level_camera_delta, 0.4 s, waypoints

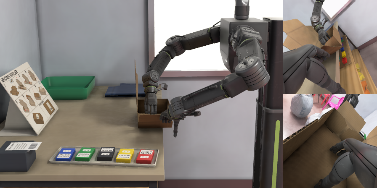R 49 614 1928, -1 100 -2, -1 -2 -100, 81, tips 12 -11 103, 17 87 105, 4 89 103, -11 90 102, -23 87 86. L 117 569 1628, -8 94 32, 23 33 -92, 81, tips 13 9 104, 18 -87 105, 3 -88 105, -10 -88 102, -24 -86 87. Base. Camera 1425, 0 25 97, 100 2 0

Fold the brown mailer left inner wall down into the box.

R501511502502500499500t501502501i500500500m499499502r500500500l500501499 L490453547493508499492t500490502i500504501m500503500r500507500l500504502 B500500500
